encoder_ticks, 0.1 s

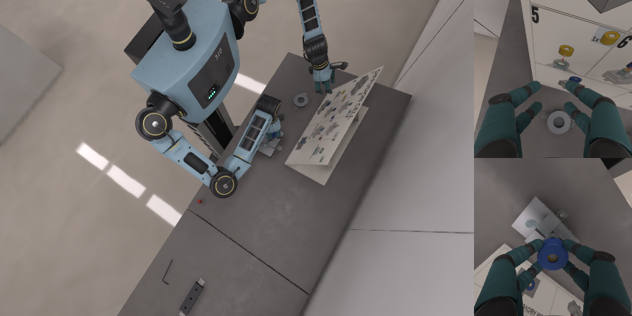R joints 47 12 -85 110 -131 98 137, 282 39 99, -1 1 -100, -71 71 1, 26, tips 19 -21 130, 19 21 130, -19 21 130, -19 -21 131. L joints 24 83 -53 131 -134 66 -19, 390 321 125, 32 8 -94, 26 -97 0, 36, tips 19 26 131, 19 -26 131, -19 -25 131, -19 26 131. Torso joints 807. Base. Camera 516 -283 995, -32 15 -94, 83 53 -19
2585,2189,1083,3300,559,3168,3609,26,19,-21,130,19,21,130,-19,21,130,-19,-21,131,2326,2988,1443,3541,525,2800,1834,36,19,26,131,19,-26,131,-19,-25,131,-19,26,131,807,0,0,2048

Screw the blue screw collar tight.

2517,2182,1138,3300,500,3209,3908,12,19,-14,129,19,11,127,-19,10,127,-19,-10,127,2326,2988,1443,3541,524,2800,1834,36,19,27,131,19,-26,131,-19,-25,131,-19,26,131,807,0,0,2048
